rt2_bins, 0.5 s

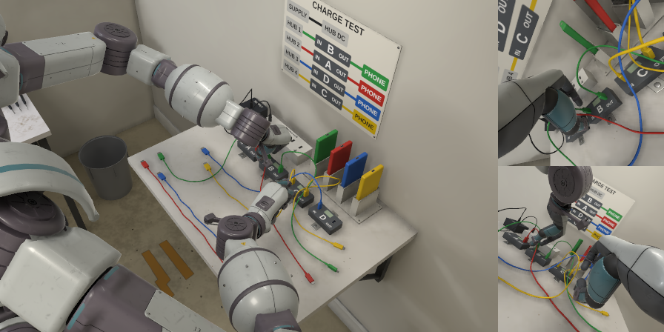R 608 -128 901, 56 14 -82, 79 20 58, 10, tips 24 37 133, 26 80 135, 9 54 93. L 728 80 864, 0 38 -93, -100 1 0, 18, tips 21 -31 153, 23 -85 155, 8 -54 93. Base. Camera 73 -696 1882, 41 55 -73, 80 -60 0

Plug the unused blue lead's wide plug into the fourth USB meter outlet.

0 128 128 128 128 128 128 233 128 128 128 128 128 128 128 128 128 127 123 142 128 128 128 217 128 128 128 128 128 128 128 128 128 128 128 128
